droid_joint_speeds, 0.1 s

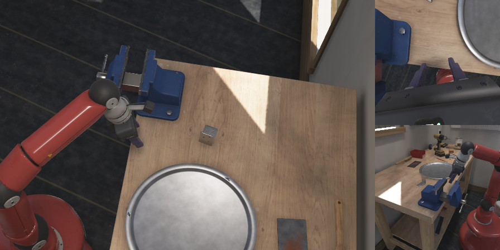R joints -2 -7 0 79 -13 92 23, 429 -43 946, 28 -22 -93, -42 -90 9, 53. Torso joints 195. Camera -5 -658 2435, 34 33 -88, 79 -60 8

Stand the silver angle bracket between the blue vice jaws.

[0.11, 0.36, -0.05, -0.43, -0.36, -0.30, 0.30, 0.58, 0.000]
